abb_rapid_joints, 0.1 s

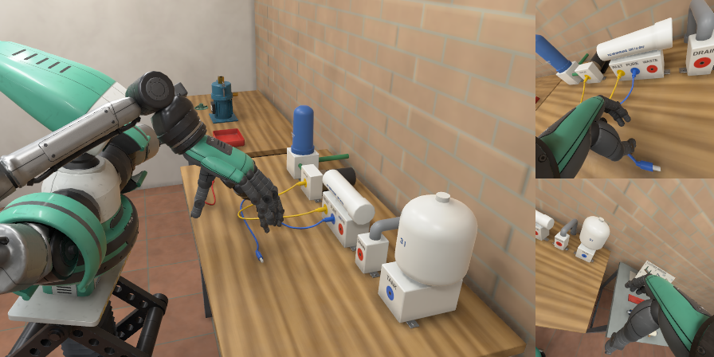R joints 17 124 34 117 -62 78 -139, 386 -244 436, 0 0 -100, 100 0 0, 96, tips 15 -12 123, 21 106 124, 4 106 125, -13 107 122, -28 104 102. L joints 85 68 -88 131 44 -92 118, 455 246 90, 12 -14 -98, -63 -78 3, 31, tips 15 -24 124, 24 -70 125, 6 -69 125, -10 -40 66, -21 -39 59. Torso joints 241. Base. Camera 438 -841 793, 1 89 -45, 100 -1 -1
T_ROB_R: MoveAbsJ [16.9,123.9,33.5,116.7,-62.3,78.4,-138.6], vmax, fine, tool0;
T_ROB_R: g_MoveTo 96.0;
T_ROB_R: Set_thumb [15.0,-12.0,123.1];
T_ROB_R: Set_index [21.1,105.6,124.2];
T_ROB_R: Set_middle [4.0,106.3,125.3];
T_ROB_R: Set_ring [-12.5,106.7,121.6];
T_ROB_R: Set_little [-28.2,104.4,102.2];
T_ROB_L: MoveAbsJ [84.5,68.2,-87.6,131.1,44.3,-92.4,118.5], vmax, fine, tool0;
T_ROB_L: g_MoveTo 30.6;
T_ROB_L: Set_thumb [15.3,-23.9,124.2];
T_ROB_L: Set_index [24.0,-69.6,125.5];
T_ROB_L: Set_middle [6.1,-69.5,125.3];
T_ROB_L: Set_ring [-10.2,-39.9,66.0];
T_ROB_L: Set_little [-21.3,-38.6,59.1];
Set_torso [240.9];
Set_base [0.0,0.0,0.0];

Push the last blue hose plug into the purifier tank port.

T_ROB_L: MoveAbsJ [83.5,72.7,-88.7,137.7,39.8,-86.2,109.3], vmax, fine, tool0;
T_ROB_L: g_MoveTo 30.5;
T_ROB_L: Set_thumb [15.4,-23.8,124.4];
T_ROB_L: Set_index [24.4,-70.5,125.2];
T_ROB_L: Set_middle [6.0,-69.4,125.4];
T_ROB_L: Set_ring [-10.3,-39.9,66.0];
T_ROB_L: Set_little [-21.0,-38.7,59.2];
Set_base [0.1,0.0,0.0];
